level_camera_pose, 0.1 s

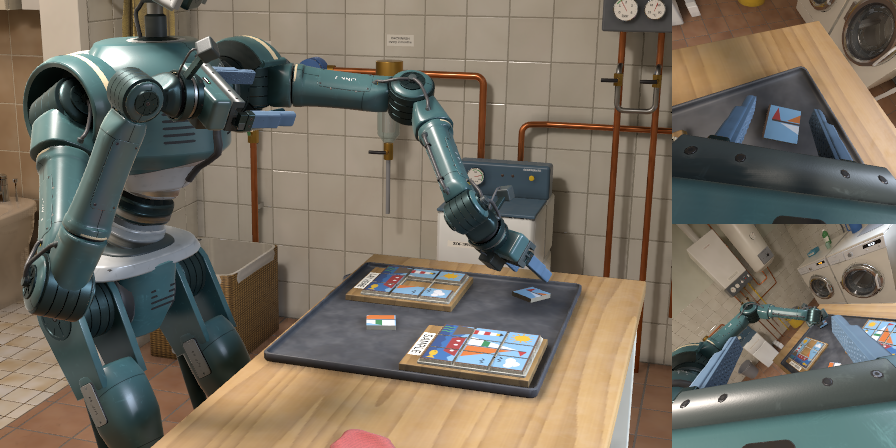R -102 207 1502, 79 10 61, 53 40 -75, 110. L 353 567 1815, 63 63 45, 57 1 -82, 66. Base. Camera 1426, 0 26 97, 100 0 0
R474552625579510561553540425110 L588642704563563545557501418066 B500500500

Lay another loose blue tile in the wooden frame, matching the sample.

hold
